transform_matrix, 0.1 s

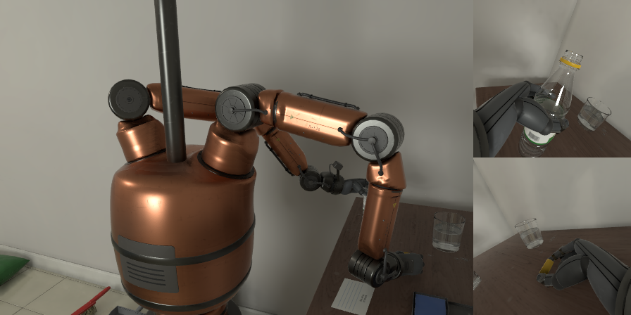R 160 -571 29, 90 16 -40, 17 -98 0, 16, tips 13 19 105, 12 59 106, 5 37 56, -9 35 50. L 348 -478 114, -29 -90 -34, -95 31 -1, 45, tips 12 -14 104, 17 -73 106, 3 -70 106, -11 -74 102. Camera -902 -571 617, 87 39 -30, 40 -91 -3
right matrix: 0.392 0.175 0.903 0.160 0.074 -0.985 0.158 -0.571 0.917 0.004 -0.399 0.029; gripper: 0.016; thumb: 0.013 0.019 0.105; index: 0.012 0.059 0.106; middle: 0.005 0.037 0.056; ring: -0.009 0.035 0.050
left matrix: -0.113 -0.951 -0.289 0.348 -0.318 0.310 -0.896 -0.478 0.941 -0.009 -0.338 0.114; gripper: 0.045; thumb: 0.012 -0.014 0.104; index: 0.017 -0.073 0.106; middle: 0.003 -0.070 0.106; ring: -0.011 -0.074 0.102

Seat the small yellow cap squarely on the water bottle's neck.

right matrix: 0.393 0.175 0.903 0.160 0.074 -0.985 0.158 -0.571 0.917 0.004 -0.400 0.026; gripper: 0.001; thumb: 0.014 0.027 0.103; index: 0.013 0.050 0.104; middle: 0.005 0.037 0.057
left matrix: -0.113 -0.951 -0.289 0.348 -0.319 0.310 -0.896 -0.478 0.941 -0.009 -0.338 0.113; gripper: 0.030; thumb: 0.011 -0.035 0.100; index: 0.017 -0.068 0.106; middle: 0.004 -0.059 0.104; ring: -0.010 -0.068 0.102
